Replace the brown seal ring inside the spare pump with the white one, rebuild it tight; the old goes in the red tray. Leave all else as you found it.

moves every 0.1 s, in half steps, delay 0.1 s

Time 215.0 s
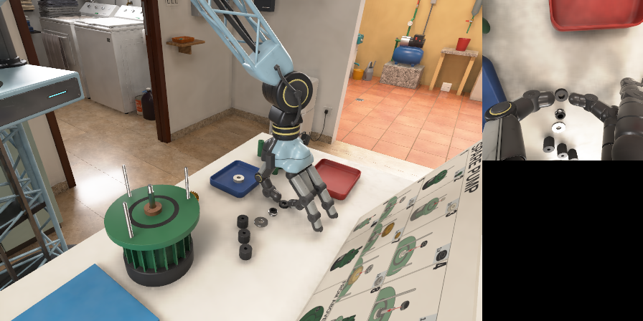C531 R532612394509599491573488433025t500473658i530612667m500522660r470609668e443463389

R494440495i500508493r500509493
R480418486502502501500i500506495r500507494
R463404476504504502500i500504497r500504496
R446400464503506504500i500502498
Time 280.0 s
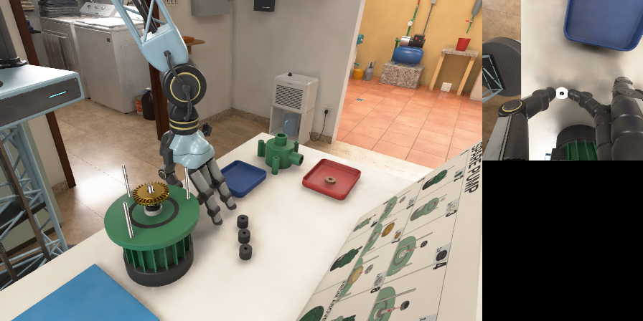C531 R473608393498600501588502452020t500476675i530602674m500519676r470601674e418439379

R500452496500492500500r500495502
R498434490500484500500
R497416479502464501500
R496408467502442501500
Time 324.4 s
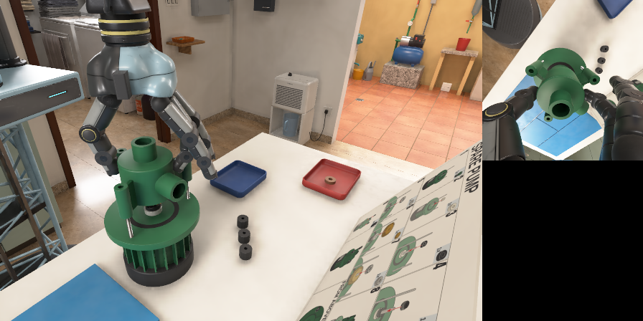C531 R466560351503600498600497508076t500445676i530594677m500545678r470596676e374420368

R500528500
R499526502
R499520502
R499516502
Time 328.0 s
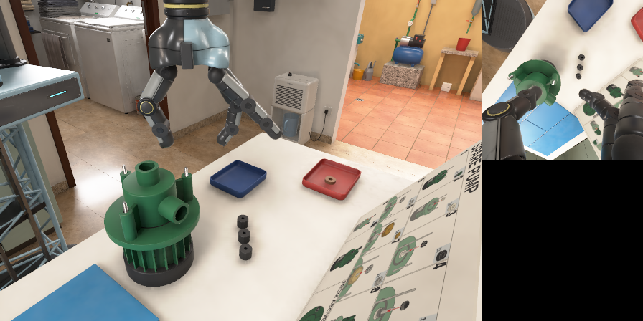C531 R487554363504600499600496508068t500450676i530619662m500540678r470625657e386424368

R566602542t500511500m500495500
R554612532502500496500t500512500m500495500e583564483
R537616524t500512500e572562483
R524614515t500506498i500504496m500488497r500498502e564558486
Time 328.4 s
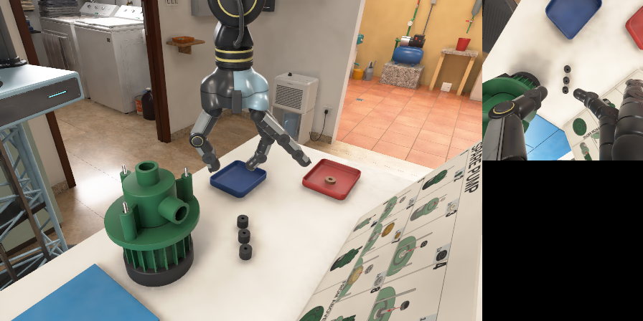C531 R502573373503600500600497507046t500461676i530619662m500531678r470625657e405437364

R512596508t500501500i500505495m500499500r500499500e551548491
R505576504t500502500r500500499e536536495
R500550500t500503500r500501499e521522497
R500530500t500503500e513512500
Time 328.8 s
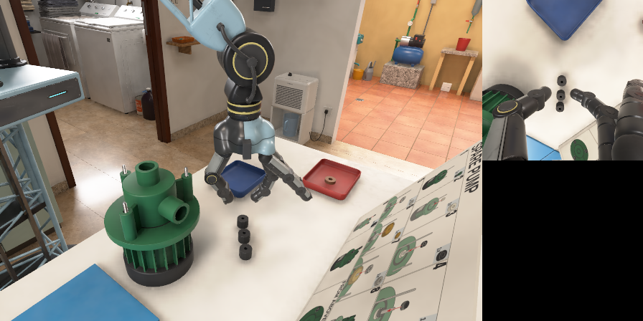C531 R505594375504600501600496507036t500467676i530619662m500526678r470623658e417448362

R498514499e504506500
Re500502500
hold
hold
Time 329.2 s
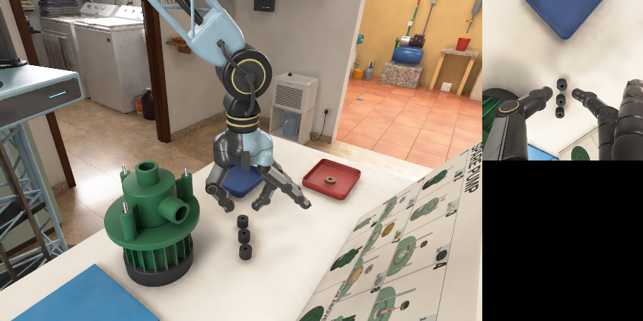C531 R505598375505600501600495507035t500469676i530619662m500528678r470625657e418450362

R503512499
R503524499
R503534499
R502536501
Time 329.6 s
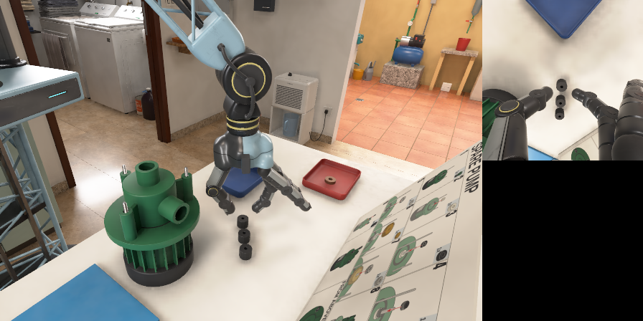C531 R505600375505600501600495507035t500470676i530619662m500528678r470625657e420451361

R500532500
R500522500
R500510500
hold
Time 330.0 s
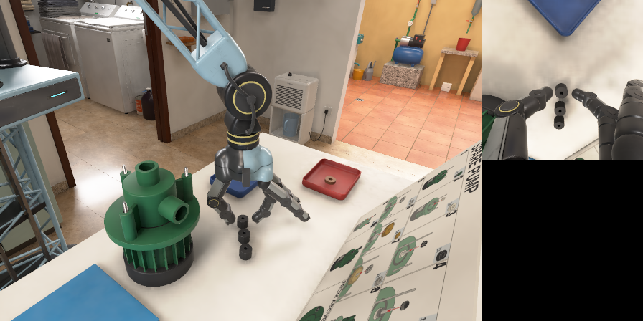C531 R506607375505600501600495507035t500470676i530619662m500528678r470625657e423455361

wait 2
Rt500503500m500497500
Rt500505500m500495500
hold
Rt500504500m500495500
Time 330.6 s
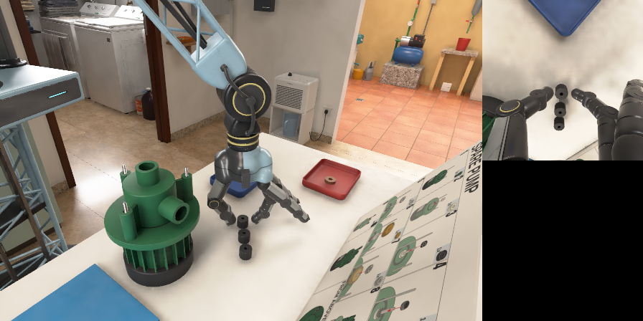C531 R506607375505600501600495507031t500472676i530619662m500526678r470625657e423455361

Rt500504500m500495500
Rt500504500m500495500
Rt500504500m500495500
Rt500504498i500505496m500493497r500498502
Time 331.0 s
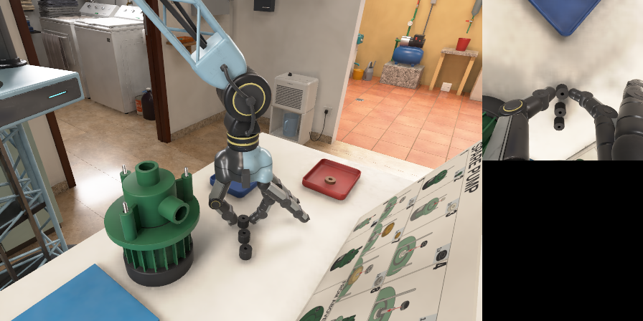C531 R506607375505600501600495507022t500476676i530619662m500521678r470625657e423455361

Rt500509497i500501499m500485494r500493506
Rt500513494i500497503m500478490r500493506
R500496500t500513495i500493506m500480491r500492506
R500488500t500514495i500493505m500479492r500492506
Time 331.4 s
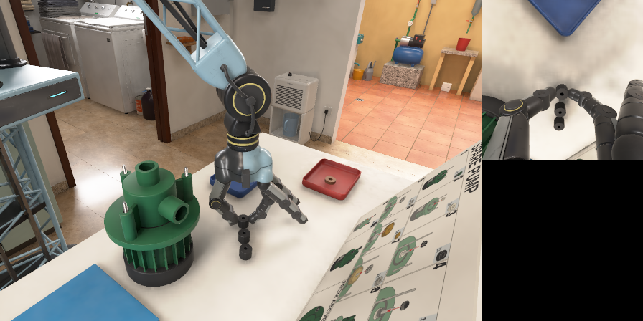C531 R506607375505600501600495507019t500477675i530618663m500519677r470620661e423455361

R498478499i500493505r500492506
R498472499r500492505
R498456499i500499500r500492505
R498436499500498500500r500492505e468468498
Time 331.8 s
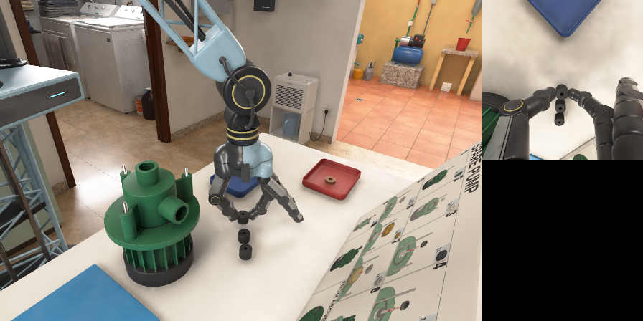C531 R506603375505600500600495507018t500477675i530607671m500519678r470611668e421453362

R492416494500490500500r500492505e454460494
R486400487500482500500r500492504e442454493
R479394479499474502500e433452488
R471394473501464503500
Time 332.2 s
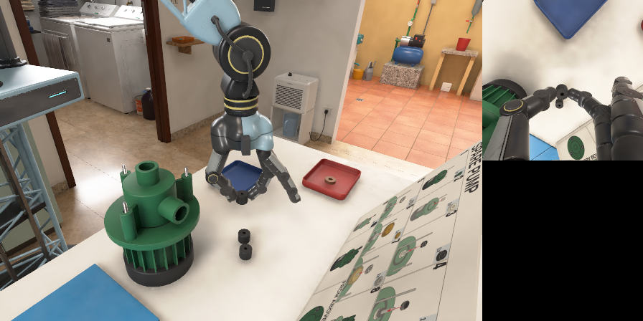C531 R504587373505600500599495514018t500477675i530602674m500519678r470601674e412444361

R461400464501452503500r500496502
R453406458502442501500
R447416453502434501500
R441428446501428503500
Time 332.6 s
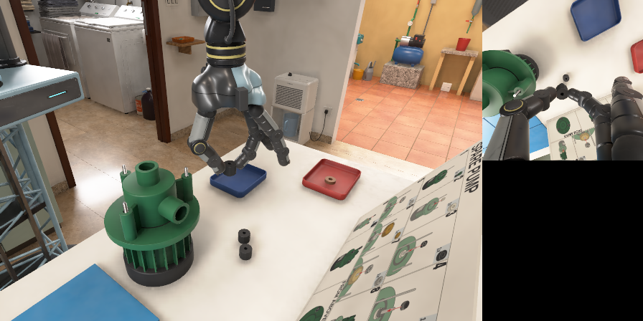C531 R497566367505600502589495545018t500477675i530602674m500519678r470596676e395435357

R440440443501424503500e419492456
R438452444501422503500e421500452
R437460442501422503500e424504454
R435472441502420501500e427510453
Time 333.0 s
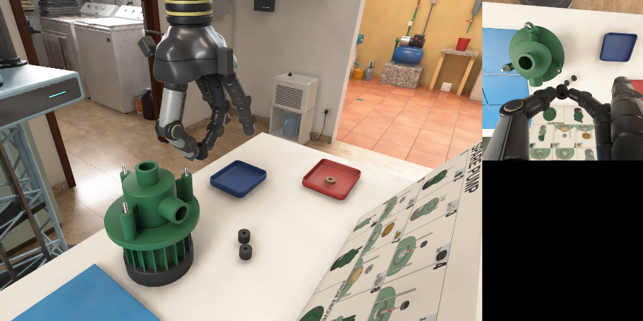C531 R484553356503600504553495584018t500477675i530602674m500519678r470594677e378432350

R435482441502418501500e429518449
R431498439501416503500e433528445
R432514437499414502500e437536442
R441532446500426500500e447540444
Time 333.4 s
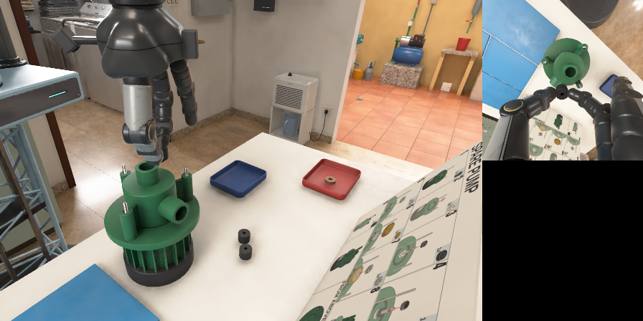C531 R470548344500600505497495600018t500477675i530602674m500519678r470594677e363435340

R456544462500446500500e467538454
R476542480499470502500
R491530491499488502500
R498516499
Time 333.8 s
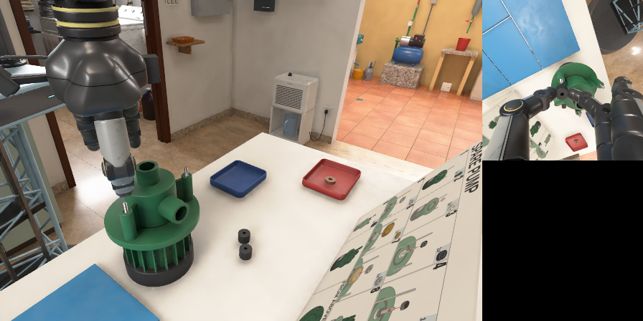C531 R461556335499600504457495590018t500477675i530602674m500519678r470594677e355443330

hold
R500500500500500500500
hold
hold
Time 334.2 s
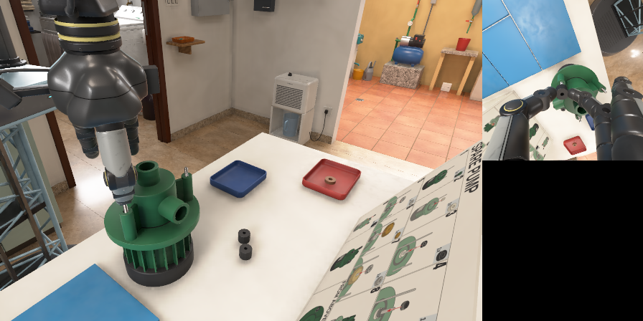C531 R461558335498600504456495590018t500477675i530602674m500519678r470594677e355443329

R497504501
R497508501
R497510501
R500510500
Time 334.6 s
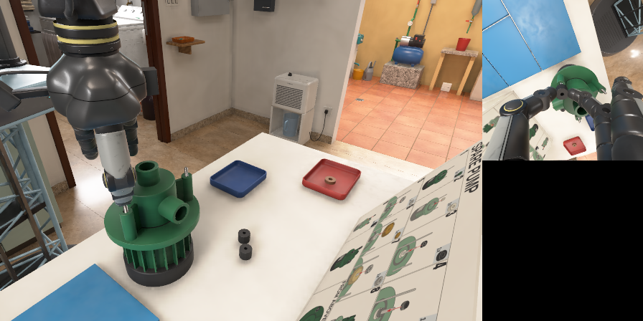C531 R460559335498600504456495590018t500477675i530602674m500519678r470594677e355444329

R500510500
R500510500
hold
hold
